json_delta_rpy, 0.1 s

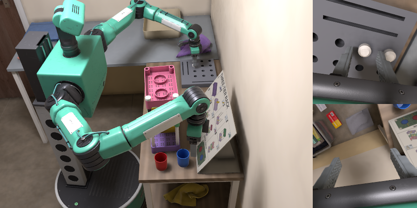R 636 -395 339, -1 0 -100, 6 100 -1, 88. L 576 498 63, 0 0 -100, -19 98 0, 42. Base. Camera 677 -1195 1269, -15 72 -67, 99 15 -7

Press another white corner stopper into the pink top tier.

{"left": {"position": {"x": -0.1, "y": 0.0, "z": -3.9}}}
